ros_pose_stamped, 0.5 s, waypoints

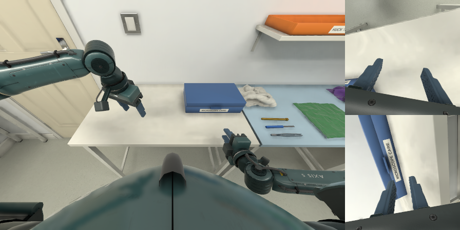R 386 -235 57, 93 1 -37, -37 1 -93, 25. L 418 147 175, 15 -11 -98, 44 90 -3, 70. Base. Head 0 48. Camera 105 0 492, 67 0 -74, 0 -100 0
right_pose: {position: {x: 0.3863, y: -0.2352, z: 0.0567}, orientation: {x: -0.584, y: 0.588, z: -0.391, w: 0.400}}
right_gripper: {position: 0.0249}
left_pose: {position: {x: 0.4177, y: 0.1466, z: 0.1745}, orientation: {x: 0.222, y: 0.971, z: -0.036, w: 0.085}}
left_gripper: {position: 0.0704}
base: {forward: 0.0000, left: 0.0000, turn_left: 0.000}
head: {pan: 0.000, tilt: 0.837}

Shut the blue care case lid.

right_pose: {position: {x: 0.3881, y: -0.2352, z: 0.0555}, orientation: {x: -0.586, y: 0.592, z: -0.385, w: 0.396}}
left_pose: {position: {x: 0.4198, y: 0.1457, z: 0.1732}, orientation: {x: 0.222, y: 0.971, z: -0.036, w: 0.084}}
base: {forward: 0.0031, left: 0.0000, turn_left: 0.000}
head: {pan: -0.002, tilt: 0.836}
